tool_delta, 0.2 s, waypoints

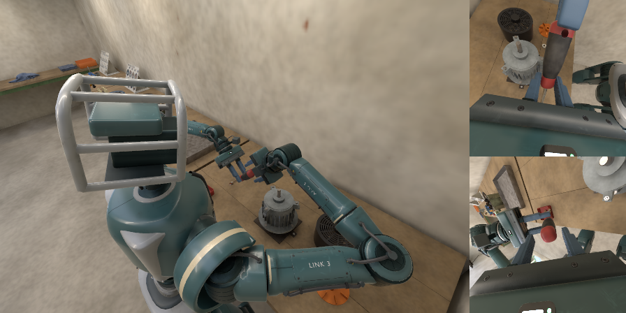R 16 521 573, -45 72 53, 46 69 -56, 55. L -26 590 623, 46 70 -54, -76 0 -65, 26. Base. Camera 869, -6 61 79, 100 10 0

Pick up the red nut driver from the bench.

R501501552496500500500 L499500499501499501474 B500500500
